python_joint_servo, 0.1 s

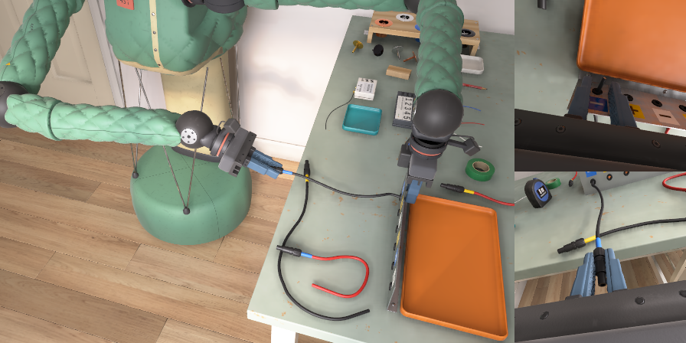R joints 71 -7 -90 94 -124 25 16, 515 554 32, -6 93 -36, 100 6 -1, 14. L joints 76 102 -79 97 92 -87 89, 501 858 52, -1 0 -100, 100 6 -1, 24. Torso joints 518. Camera 1258 791 761, -68 -26 -69, -35 94 -1
right.servo_j([1.244, -0.115, -1.572, 1.643, -2.157, 0.441, 0.281])
right.gripper.move(0.014)
left.servo_j([1.322, 1.774, -1.371, 1.701, 1.610, -1.519, 1.557])
left.gripper.move(0.024)
torso.move(0.518)

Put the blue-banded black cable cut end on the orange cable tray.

right.gripper.move(0.000)
left.servo_j([1.307, 1.774, -1.386, 1.706, 1.609, -1.488, 1.562])
